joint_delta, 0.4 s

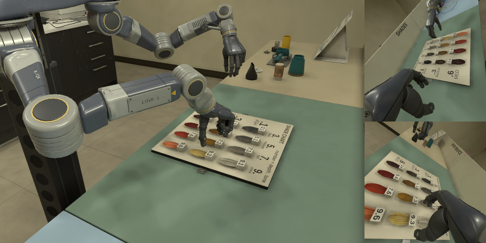R joints 29 72 -83 79 79 -56 -14, 552 -23 88, 1 0 -100, 50 86 1, 69, tips 15 5 125, 23 88 125, 6 89 126, -10 40 66, -22 39 59. L joints 59 64 -44 65 78 -98 -61, 522 399 153, 0 0 -100, -56 83 0, 46, tips 15 -16 124, 24 -77 126, 6 -78 125, -10 -40 66, -21 -40 59. Torso joints 550. Base. Camera 690 -718 524, -28 83 -48, 95 31 -2

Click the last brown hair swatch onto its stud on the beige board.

R687531508641471452627499t500501500i500500500m500500500r500500500l500500500 L500502500500501499501500t500500500i500500500m500500500r500500500l500500500 T499 B500500500
